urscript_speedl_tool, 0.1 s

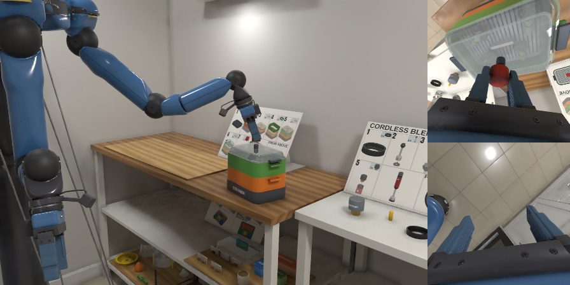R -335 447 740, 17 94 -30, 21 -33 -92, 94. L 160 304 1424, 36 93 0, -1 0 100, 33. Base. Camera 530, 0 22 97, 100 0 0

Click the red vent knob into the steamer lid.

speedl(in_tool([0.000, 0.000, 0.000, 0.00, 0.00, 0.00]), a=5) # right
rq_move(0) # right
speedl(in_tool([0.000, 0.000, 0.000, 0.00, 0.00, 0.00]), a=5) # left
rq_move(254) # left
set_base([0.000, 0.000, 0.00])
